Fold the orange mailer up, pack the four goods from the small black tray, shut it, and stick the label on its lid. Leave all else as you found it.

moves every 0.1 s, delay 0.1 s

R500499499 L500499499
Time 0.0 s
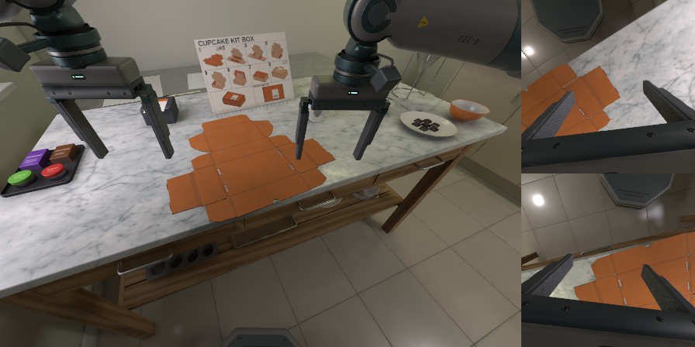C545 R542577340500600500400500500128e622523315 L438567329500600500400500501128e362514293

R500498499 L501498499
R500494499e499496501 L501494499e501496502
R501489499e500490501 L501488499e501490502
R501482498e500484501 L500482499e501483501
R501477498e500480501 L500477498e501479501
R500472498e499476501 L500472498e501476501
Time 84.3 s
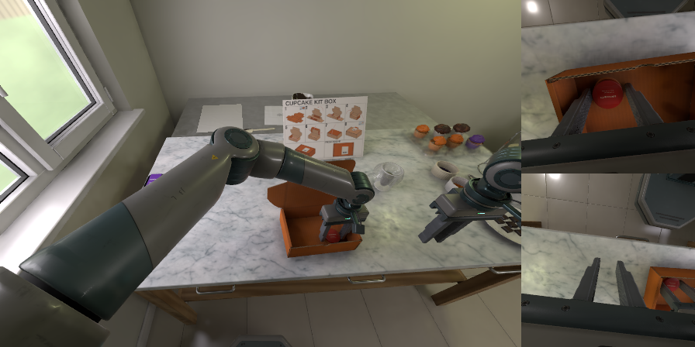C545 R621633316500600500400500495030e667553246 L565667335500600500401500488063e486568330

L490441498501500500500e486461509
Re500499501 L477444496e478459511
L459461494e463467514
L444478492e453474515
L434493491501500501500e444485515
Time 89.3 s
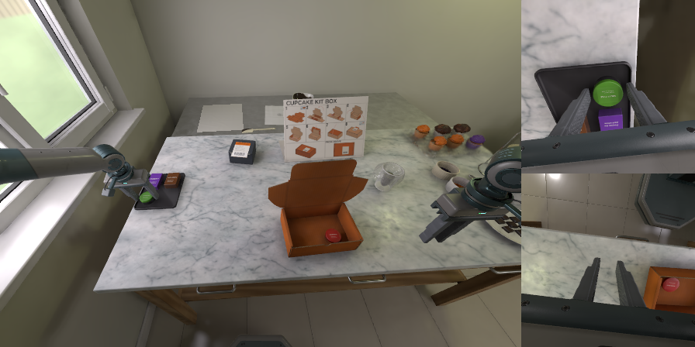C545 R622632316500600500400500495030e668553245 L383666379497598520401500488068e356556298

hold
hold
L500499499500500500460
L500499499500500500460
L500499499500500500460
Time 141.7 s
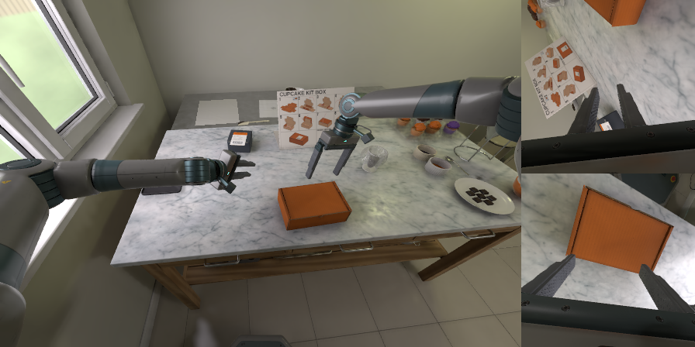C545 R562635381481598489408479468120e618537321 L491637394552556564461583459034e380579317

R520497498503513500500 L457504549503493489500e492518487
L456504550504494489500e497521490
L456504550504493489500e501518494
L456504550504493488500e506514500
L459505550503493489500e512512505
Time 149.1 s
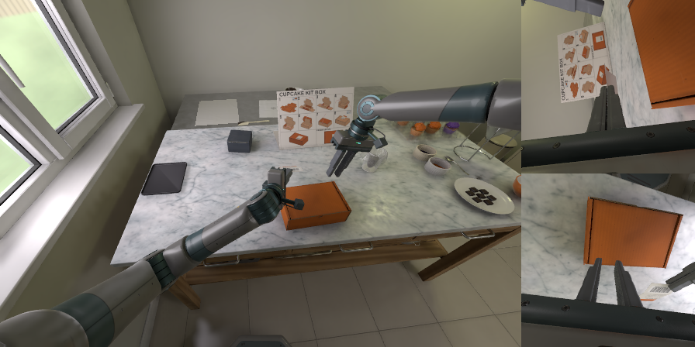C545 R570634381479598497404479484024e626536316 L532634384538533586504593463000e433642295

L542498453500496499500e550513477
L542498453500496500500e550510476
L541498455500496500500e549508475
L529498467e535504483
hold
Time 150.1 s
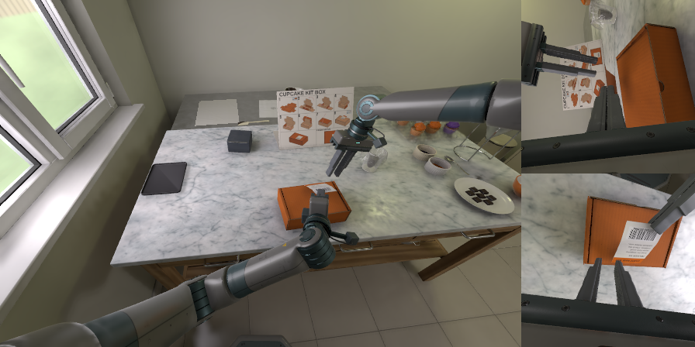C545 R569634381480598496403479484024e625536316 L555633359532533589507593463000e459649281

hold
hold
L498499499
hold
hold
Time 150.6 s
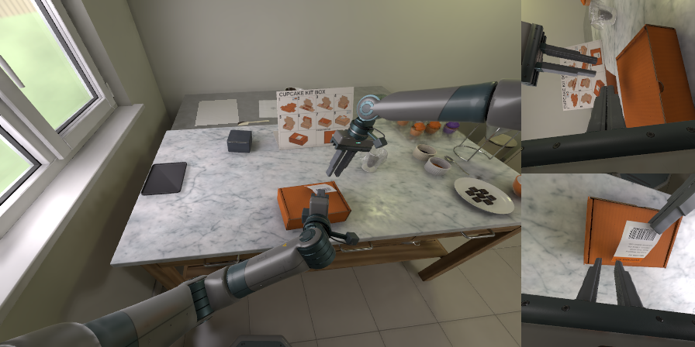C545 R569634381479598497404479484024e625536316 L555633359532533589506593463000e459649281

hold
L499508496
R497500498500500499500 L499517494
R490504495501500493500e491503507 L500522492
R481509492503500487500e480500514 L500521493e497508484
R474515490503499484500e471501520 L499519493e501509478
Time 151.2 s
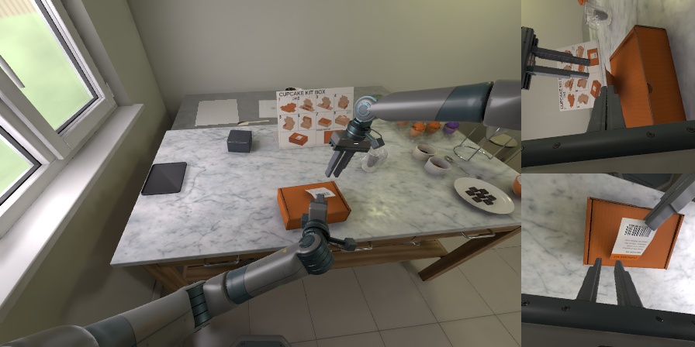C545 R567635380484599497403483484024e624536317 L555639358532533589506593463000e458651279

R471520489503499485500e469508522 L498518495e501508479
R472525489502500490500 L499516494e500506486
R476528490501500495500 L500513495
R484528494 L501508497
R492526496 L500504498
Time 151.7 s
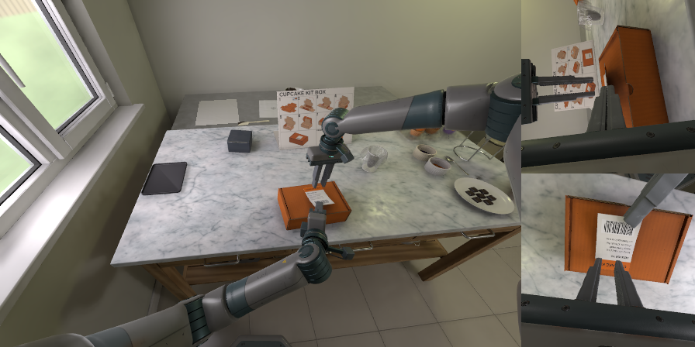C545 R557645376500600500401500483024e614538324 L555647356532533589507593463000e458654271

R497521498
R499517498
R499510499
hold
hold
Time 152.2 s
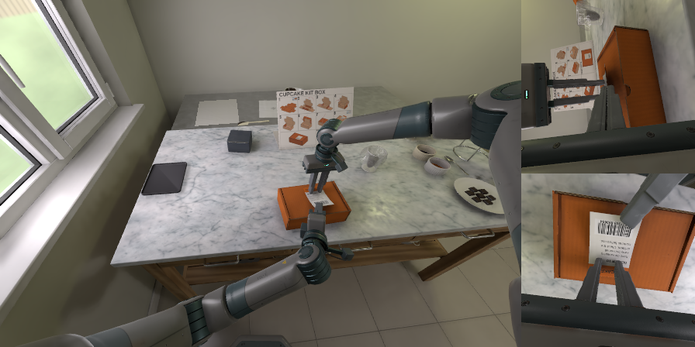C545 R555652376500600500401500483024e611544327 L555648356532533589506593463000e458654271

L499497498500500500512
L499495497
L497494492
R499505499 L493495485
R499498499 L482493477e485506488
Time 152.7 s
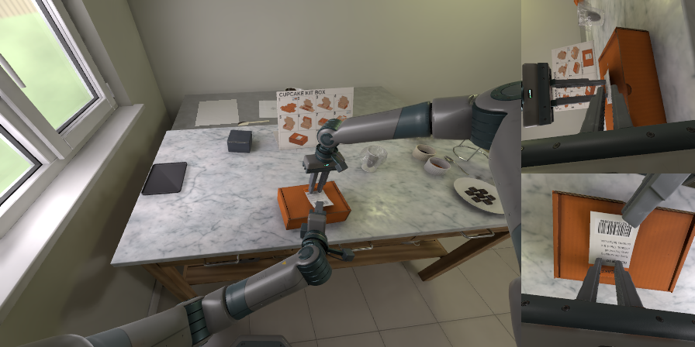C545 R555652377500600501401500483024e612544327 L555646355532533589506593463012e458654271

R500491496 L470487471e476508485
R502487484 L458482474e467507488
R504486471 L450479480e462505492
R504492470 L446477485e459502496
R503500478 L445477487e458501497
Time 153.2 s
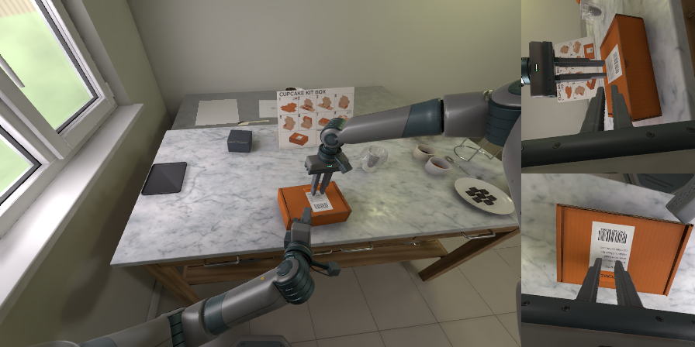C545 R556649370500600500401500483024e615541324 L539640344532533589506593463012e447657264

R501506490 L445478489e457499497
R499510496e501512501 L448480490e459498498
R498511499e502517501 L463486494
R499510499e502518501 L481492496
R500507498
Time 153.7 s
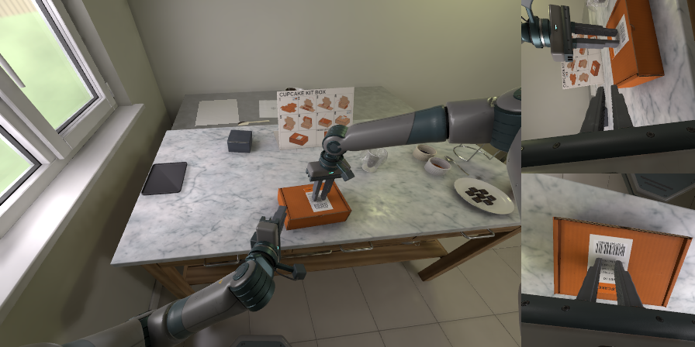C545 R557652367500600500401500483024e618543323 L519632340533533588506593463012e430657263

hold
hold
R500503498
R500497498
R501490496
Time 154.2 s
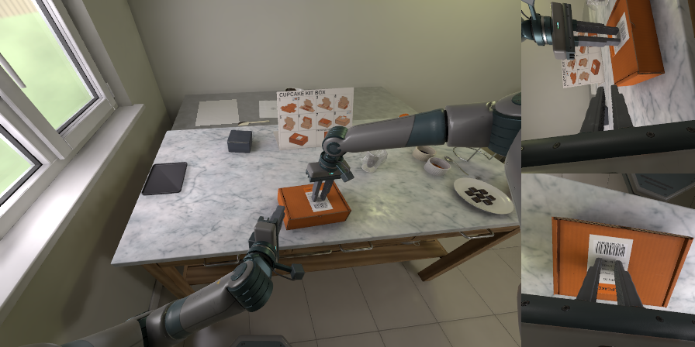C545 R557653367500600501401500483024e618545323 L519632340532533589506593463012e429657263

R503486484
R505486471
R504493470
R502500479
R500507490
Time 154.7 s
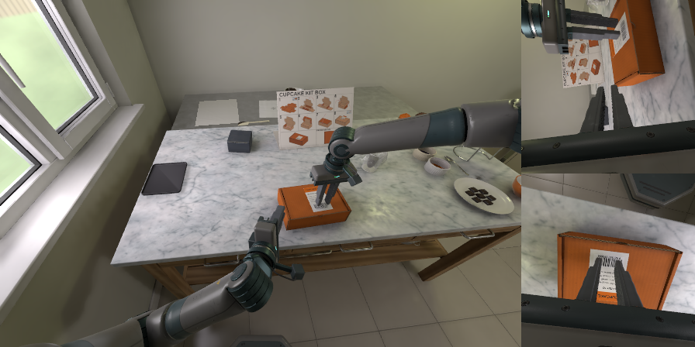C545 R559649359500600501401500483024e623542320 L519632340532533589506593463012e429657263

R500511496
R499511498
R499510499
hold
hold
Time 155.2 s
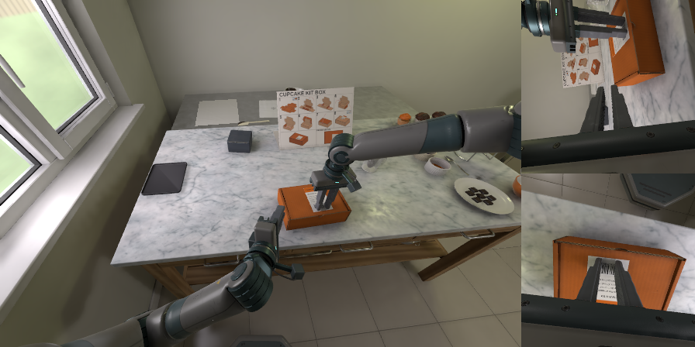C545 R559653357500600500401500483024e623545319 L519632340532533589506593463012e429657263

hold
R500503498
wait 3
L499499500
hold
L498500500
hold
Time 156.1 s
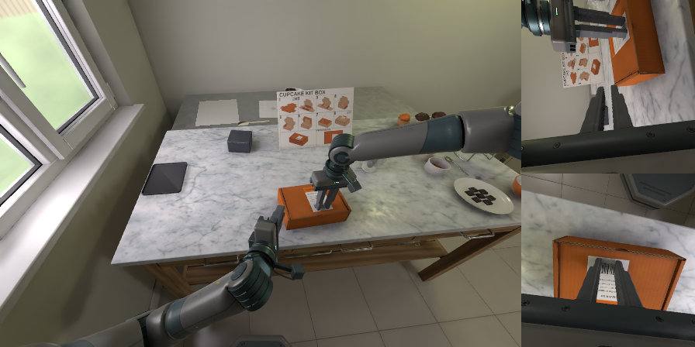C545 R559653358500600501401500483024e624545319 L519632340532533589506593463012e429657264

hold
hold
R500495498e496495502 L500499499500500500540
R501485499 L500499499500500500540
R506469502500500501500 L499499499500500500528
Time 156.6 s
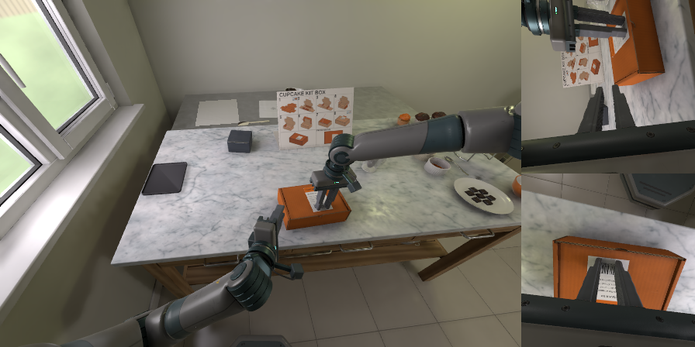C545 R559653357500600500401500483024e624545319 L518632340532533589506593463032e428657263

R514458505500500502500
R528461509499500505500 L499498498
R539469514498500507500
R547476518498500508500e530501473
R550478520499500508500e527501474
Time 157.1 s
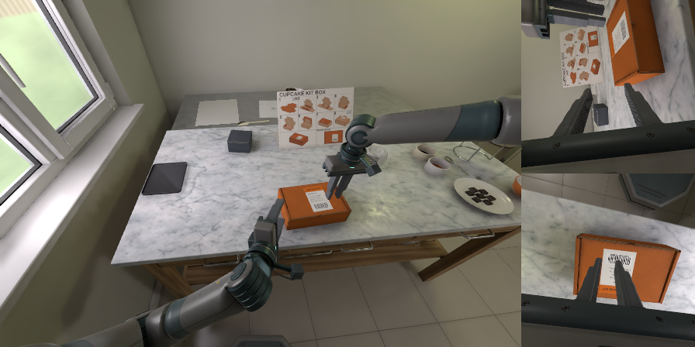C545 R568639361495600499402495483024e633539311 L518632340532533589506593463060e429657263

R550478520499500508500e523503477 L499500500
R546479518499500507500e518503481
R531485512499500505500e510505490
R515492505e504503496
hold
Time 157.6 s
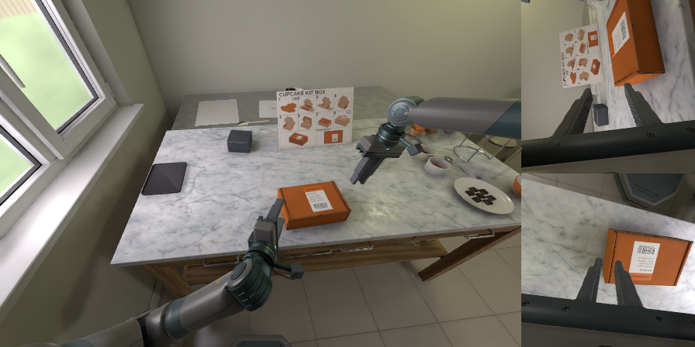C545 R588630369483599497403483483024e642540301 L518632340532533589506593463060e428657263

hold
hold
R499499499
hold
hold
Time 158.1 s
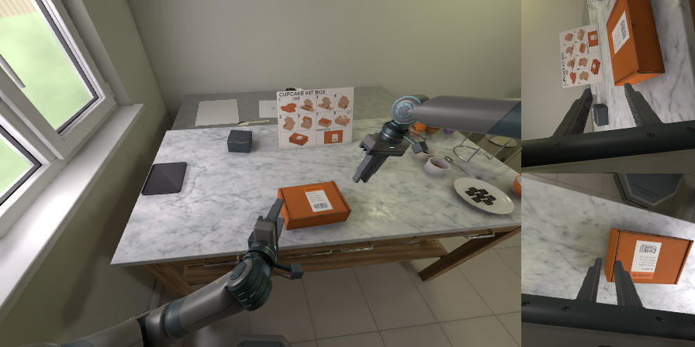C545 R589630370483598497403482483024e643540301 L518632340532533589506593463060e428657263

hold
hold
hold
hold
hold
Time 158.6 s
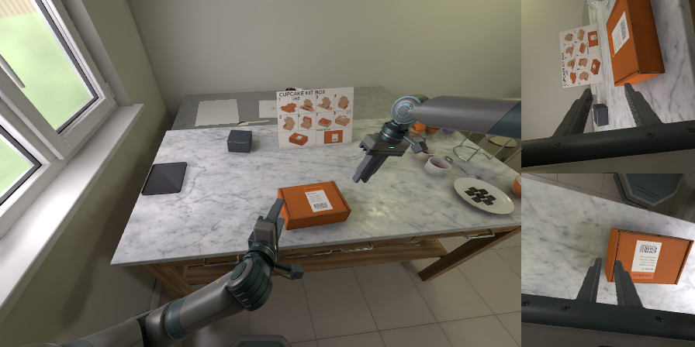C545 R589630370483598497403483483024e643540301 L518632340532533589506593463060e428657263

done
